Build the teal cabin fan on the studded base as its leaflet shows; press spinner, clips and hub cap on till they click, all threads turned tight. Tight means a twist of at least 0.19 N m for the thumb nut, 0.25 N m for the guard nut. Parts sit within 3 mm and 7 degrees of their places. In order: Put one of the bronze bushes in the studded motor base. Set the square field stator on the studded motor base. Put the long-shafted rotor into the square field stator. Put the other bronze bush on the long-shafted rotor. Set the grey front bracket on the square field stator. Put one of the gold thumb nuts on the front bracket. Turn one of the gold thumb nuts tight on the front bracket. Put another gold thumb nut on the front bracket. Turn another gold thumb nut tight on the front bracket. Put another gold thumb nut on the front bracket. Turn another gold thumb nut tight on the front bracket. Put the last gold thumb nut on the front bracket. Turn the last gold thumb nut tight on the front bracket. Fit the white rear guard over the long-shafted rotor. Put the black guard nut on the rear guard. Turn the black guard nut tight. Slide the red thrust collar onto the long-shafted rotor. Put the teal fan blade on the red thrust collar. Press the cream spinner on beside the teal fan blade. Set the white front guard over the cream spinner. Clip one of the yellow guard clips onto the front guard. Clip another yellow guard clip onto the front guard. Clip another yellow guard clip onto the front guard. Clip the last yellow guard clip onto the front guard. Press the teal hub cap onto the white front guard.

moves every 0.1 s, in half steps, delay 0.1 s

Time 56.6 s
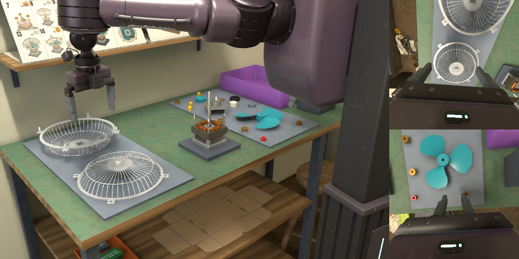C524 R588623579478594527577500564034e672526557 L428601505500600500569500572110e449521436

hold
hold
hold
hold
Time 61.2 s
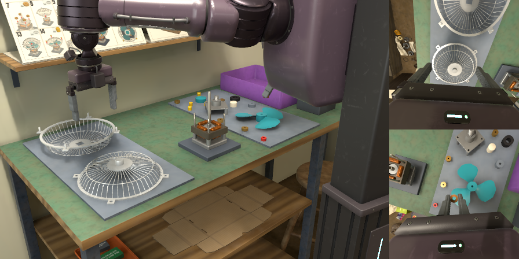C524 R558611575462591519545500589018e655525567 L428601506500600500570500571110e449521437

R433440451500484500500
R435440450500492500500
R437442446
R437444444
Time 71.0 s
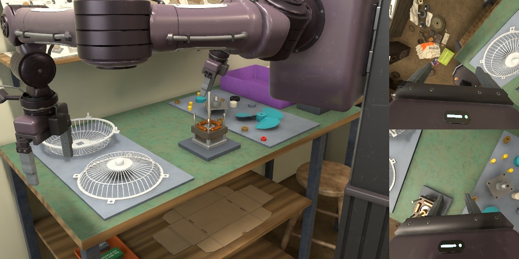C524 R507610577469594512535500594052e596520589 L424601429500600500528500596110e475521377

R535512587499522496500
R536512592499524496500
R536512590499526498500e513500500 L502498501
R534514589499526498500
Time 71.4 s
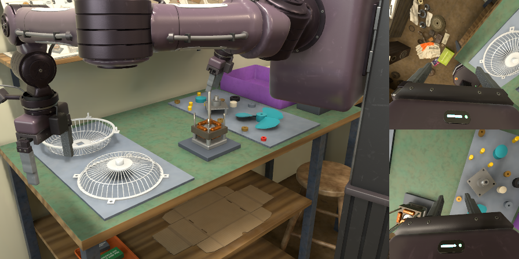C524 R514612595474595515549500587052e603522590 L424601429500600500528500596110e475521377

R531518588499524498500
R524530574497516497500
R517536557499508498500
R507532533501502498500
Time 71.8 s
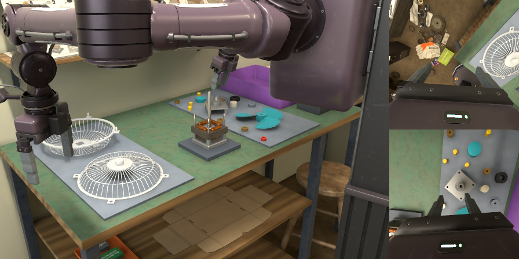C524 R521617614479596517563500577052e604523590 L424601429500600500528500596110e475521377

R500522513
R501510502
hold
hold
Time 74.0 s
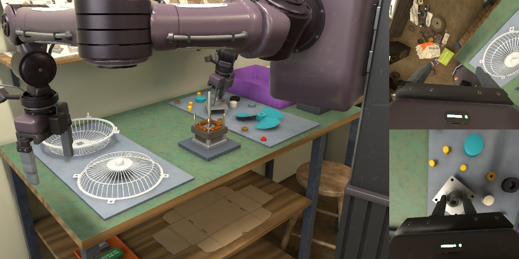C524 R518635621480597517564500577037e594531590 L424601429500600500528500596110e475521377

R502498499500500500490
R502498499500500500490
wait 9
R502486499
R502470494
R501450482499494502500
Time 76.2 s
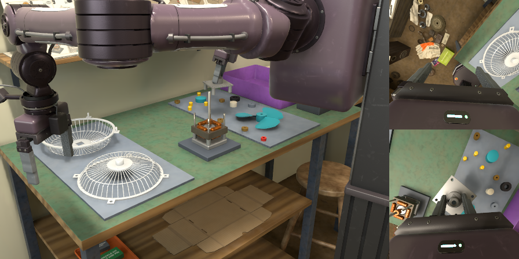C524 R518604599475596510536500593037e608519589 L424601429500600500528500596110e475521377

R501426425498472499500
R502430423500476500500e493472496
R501434419500480500500e485470496
R503442411498488499500e481464494
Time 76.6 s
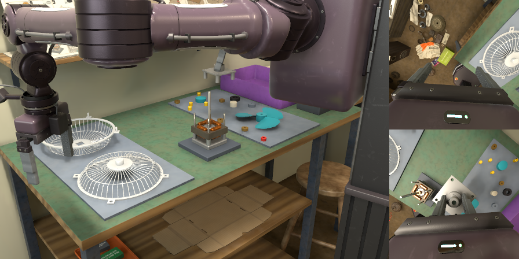C524 R518588582474596504516500599037e610514588 L424601429500600500528500596110e475521377

R504456407498496499500e476450489
R504484414e472454490
R505510426e469472493
R505522456e475494499
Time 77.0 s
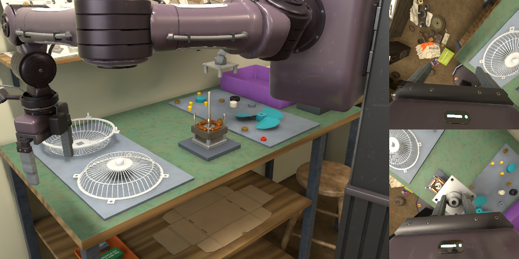C524 R519579563474597503510500599037e606505586 L424601429500600500528500596110e475521377

R505524483
R503514497
hold
hold
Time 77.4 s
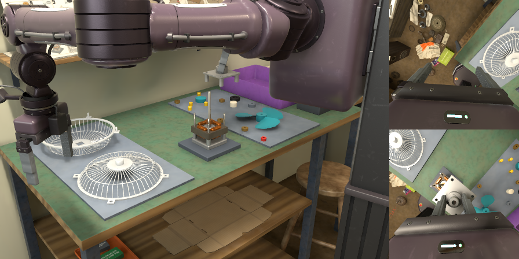C524 R519584557474597503510500599037e603505586 L424601429500600500528500596110e475521377

hold
R496500491
R489502482
R477506470
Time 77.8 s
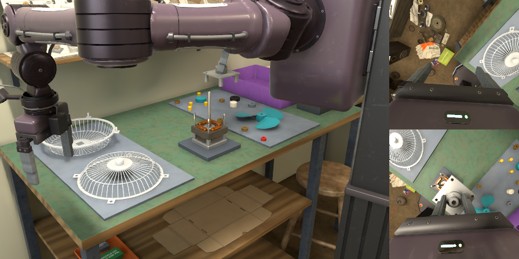C524 R518584556474597502510500599037e602505586 L424601429500600500528500596110e475521377

R472508461
R471508458502500501500
R472508461
R481510474
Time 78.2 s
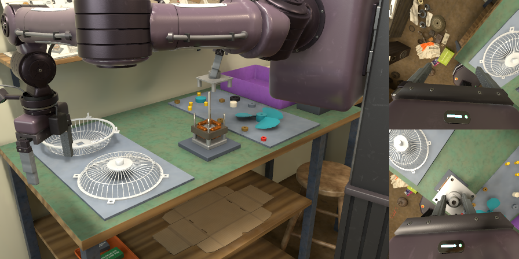C524 R512586548474597503510499599037e591503585 L424601429500600500528500596110e475521377

R493512488
R501514496e487498496
R504514499e490500497
R502514499
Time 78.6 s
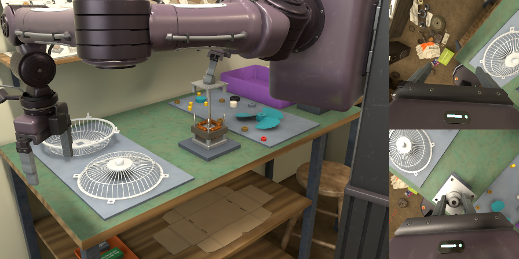C524 R509589544474597503510499599037e585502584 L424601429500600500528500596110e475520377

R502516499
R504516501
R504514501
R504512501
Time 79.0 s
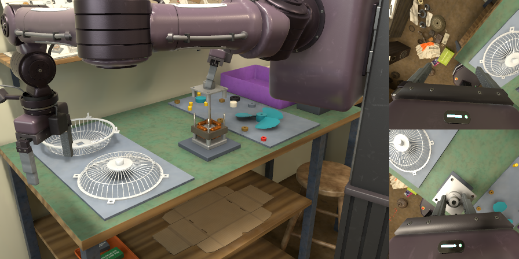C524 R509593544474597503510499599037e583504584 L424601429500600500528500596110e475521377

R504510501
hold
hold
hold
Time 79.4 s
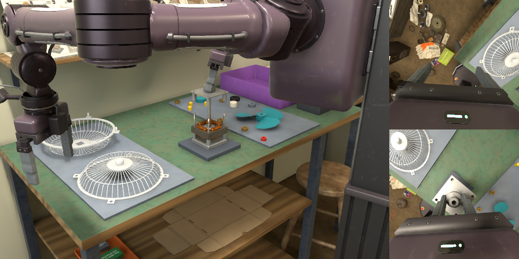C524 R509595544474596503510499599037e583505584 L424601429500600500528500596110e475521377

R502510499
R502522499
R504534499
R504540501
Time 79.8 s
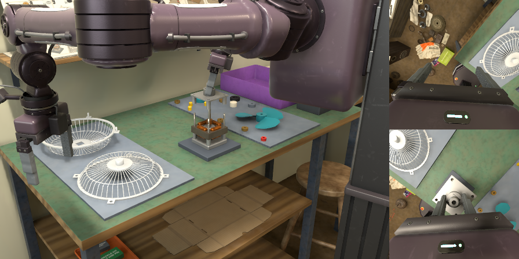C524 R509599544474596503510499599037e582506585 L424601429500600500528500596110e475521377

R504532501
R502520499
R502512499
R504510499
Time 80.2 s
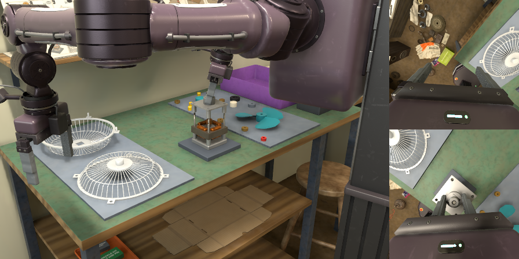C524 R509606544474597503510499599037e580510585 L424601429500600500528500596110e475521377

R504504501
hold
hold
hold
R502510501
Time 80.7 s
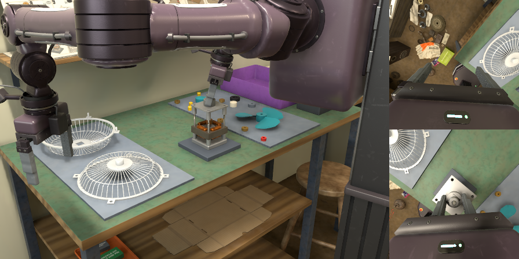C524 R509607544474596503510499599037e580511585 L424601429500600500528500596110e475521377

R504522501
R504536501e486512498
R504542501
R504534501
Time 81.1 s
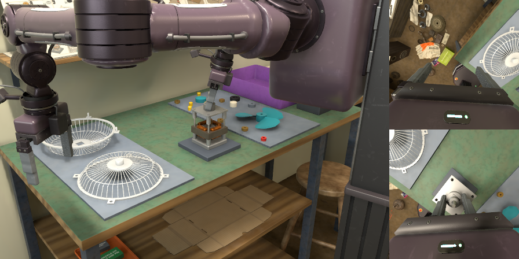C524 R509612544474597503510499599037e578513585 L424601429500600500528500596110e475521377

R504520501
R504508501
hold
hold
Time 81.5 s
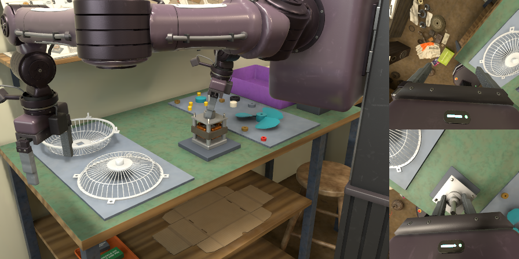C524 R509618544474596503510500599037e577516585 L424601429500600500528500596110e475521377

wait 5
R503500503500500500510
R503500503500500500509
hold
hold
hold
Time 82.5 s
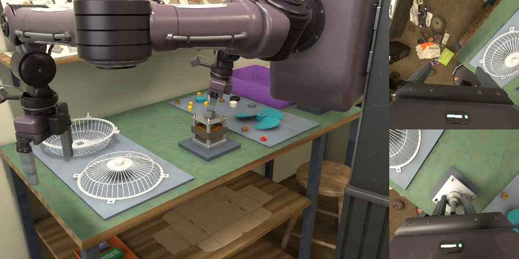C524 R509618544474596503510500599039e577516585 L424601429500600500528500596110e475521377

hold
R504490499
R505478497
R509456498
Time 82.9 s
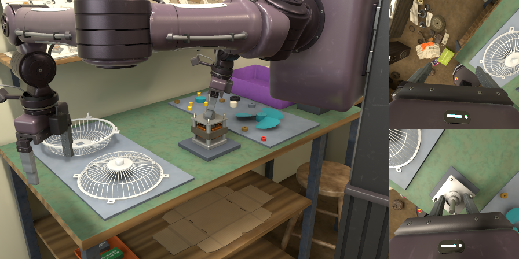C524 R509616544474596503510500599046e577515585 L424601429500600500528500596110e475521377

R513430500
R518414509499500498493
R524412526498500493500
R529436552499502489500e546470499
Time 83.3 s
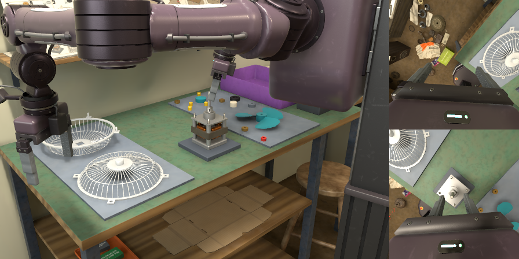C524 R512600546475597503510500599046e584509586 L424601429500600500528500596110e475521377

R531476580498504485500e541486502
R528514596498504485500
R522544596498504485500
R517562590499504483500
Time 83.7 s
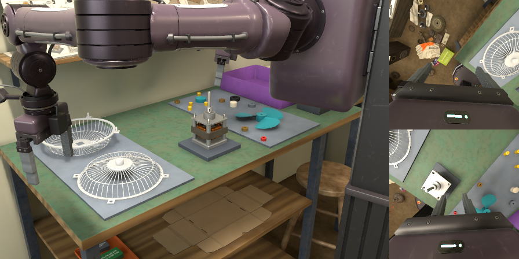C524 R518598563485599502513500599039e594506586 L424601429500600500528500596110e475521377

R515568584498502485500
R515572577500502487500
R514576575500504487500
R511578568500504492500e470544504
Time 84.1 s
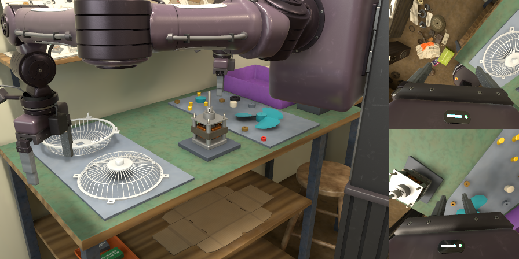C524 R520614582497600500515500599039e591512588 L424601429500600500528500596110e475521377

R508576557
R509564540500502500500
R506544521
R503524505
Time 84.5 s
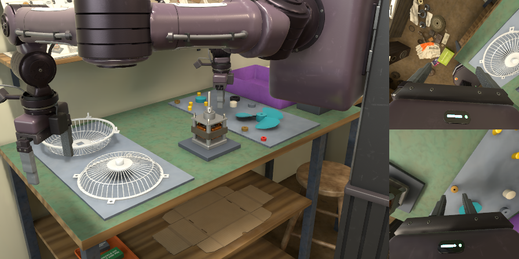C524 R522629593501600499517501599039e586521588 L424601429500600500528500596110e475520377

R502508501502500501500
hold
hold
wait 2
R502506499
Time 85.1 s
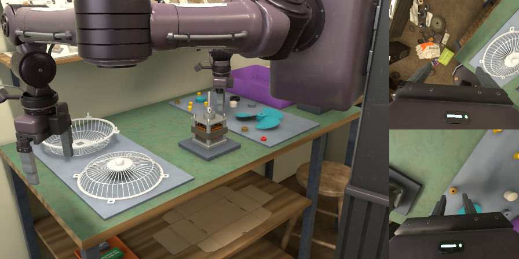C524 R522631593500600500517500599039e585523588 L424601429500600500528500596110e475521377

R503516497
R503530497
R503540497
R502538499
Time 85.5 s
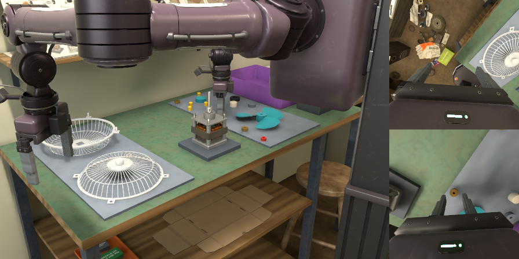C524 R522637593500600500517500599039e584524588 L424601429500600500528500596110e475520377

R502532499e492532498
R502524501
R504516501
R502506499
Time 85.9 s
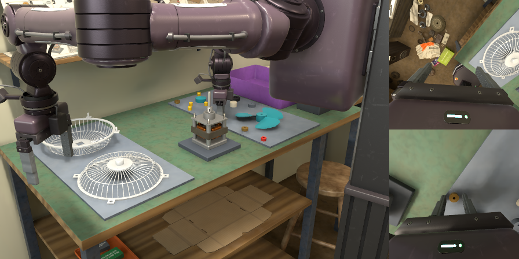C524 R522643593500600500517500599039e583530588 L424601429500600500528500596110e475521377

R502502499
hold
R502498501499500502461
hold
hold
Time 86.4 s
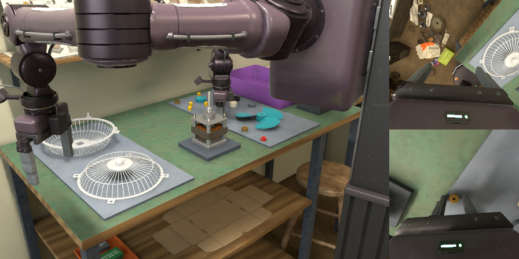C524 R522644593500600500517500599039e583531588 L424601429500600500528500596110e475520377

hold
hold
hold
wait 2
R502488499
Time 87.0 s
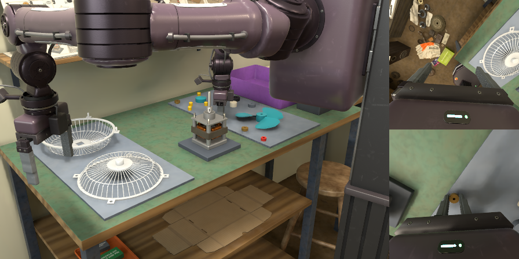C524 R522644593500600500517500599024e583531588 L424601429500600500528500596110e475520377

R501474496500498500500
R496452491500490500500
R493434481500480500500
R484422470500472500500
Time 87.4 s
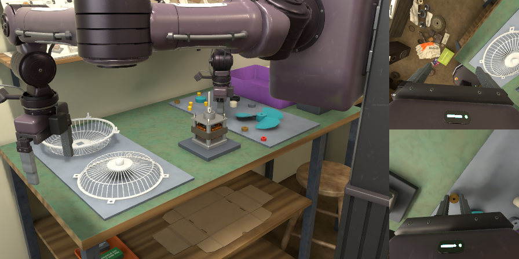C524 R521638592499600500514500599024e585528588 L424601429500600500528500596110e475520377

R478416460501468498500
R475416451501468498500
R472420446500468500500
R471428444498466499500
